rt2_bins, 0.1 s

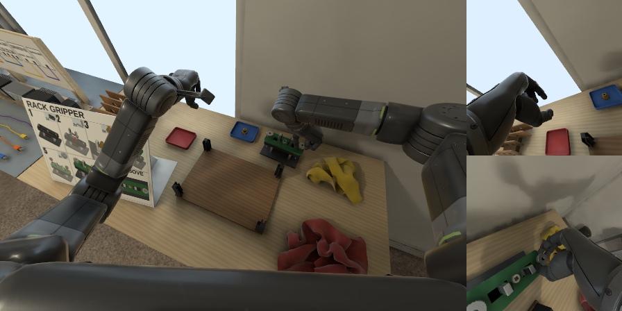R 480 -232 98, 0 0 -100, 7 -100 0, 19, tips 15 29 125, 24 62 126, 6 62 126, -10 40 63, -21 39 56. L 522 131 257, 35 -7 -93, -93 11 -36, 13, tips 15 -27 124, 15 -66 125, 6 -44 74, -10 -40 66, -21 -39 60. Base. Head 2 55. Camera 71 3 622, 56 2 -83, 4 -100 0

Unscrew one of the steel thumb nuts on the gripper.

0 128 128 128 129 128 168 245 128 128 128 128 128 128 128 128 128 128 128 127 128 128 128 128 128 128 128 128 128 220 128 128 128 128 128 128 128 128 128 128 128 128 128 128 128 128 128 128 128 128
